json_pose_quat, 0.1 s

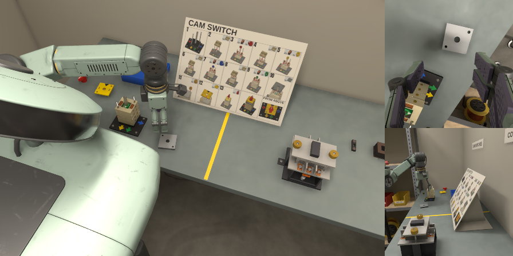R 527 -26 119, 0 1 -100, -91 -42 -1, 72. Base. Camera -18 -299 885, 57 17 -80, 32 -95 2
{"arm": {"position": [0.527, -0.026, 0.119], "rotation": [0.005, -0.841, 0.541, 0.000], "gripper": 0.072}, "base": [0.000, 0.000, 0.000]}

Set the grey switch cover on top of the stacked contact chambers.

{"arm": {"position": [0.521, -0.048, 0.067], "rotation": [0.000, -0.791, 0.611, 0.000]}}
